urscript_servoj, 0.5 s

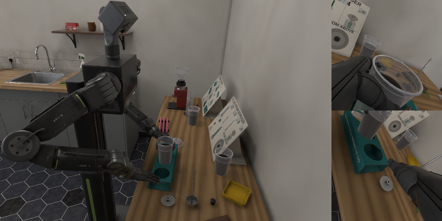R joints -66 48 16 138 45 -36 -14, 212 -275 124, -3 -1 -100, 82 58 -3, 26, tips 46 87 63, 23 121 81, 3 130 84, -15 122 81, -33 103 71. L joints -28 26 -35 118 0 -6 81, 297 -11 146, 16 -93 -33, -99 -17 -1, 77, tips 12 3 105, 17 -90 103, 2 -83 106, -11 -83 103, -23 -81 89. Torso joints 928. Base. Camera 385 -924 808, -9 90 -43, 99 11 2
servoj([-1.1516, 0.8416, 0.2867, 2.4058, 0.7798, -0.6345, -0.2396]) # right
rq_move(173) # right
set_thumb([0.046, 0.087, 0.063]) # right
set_index([0.023, 0.121, 0.081]) # right
set_middle([0.003, 0.130, 0.084]) # right
set_ring([-0.015, 0.122, 0.081]) # right
set_little([-0.033, 0.103, 0.071]) # right
servoj([-0.4817, 0.4503, -0.6083, 2.0653, -0.0075, -0.1133, 1.4155]) # left
rq_move(12) # left
set_thumb([0.012, 0.003, 0.105]) # left
set_index([0.017, -0.090, 0.103]) # left
set_middle([0.002, -0.083, 0.106]) # left
set_ring([-0.011, -0.083, 0.103]) # left
set_little([-0.023, -0.081, 0.089]) # left
set_torso([0.928])
set_base([0.000, 0.000, 0.0000])

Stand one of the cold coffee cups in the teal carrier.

set_thumb([0.047, 0.087, 0.063]) # right
set_middle([0.003, 0.130, 0.085]) # right
set_ring([-0.015, 0.124, 0.080]) # right
set_little([-0.033, 0.103, 0.072]) # right
servoj([-0.4433, 0.4132, -0.6266, 1.8650, -0.0022, 0.0445, 1.4009]) # left
rq_move(59) # left
set_thumb([0.013, -0.015, 0.107]) # left
set_index([0.017, -0.086, 0.104]) # left
set_middle([0.003, -0.073, 0.105]) # left
set_ring([-0.010, -0.078, 0.104]) # left
set_little([-0.023, -0.082, 0.089]) # left
set_base([0.000, 0.000, -0.0001])
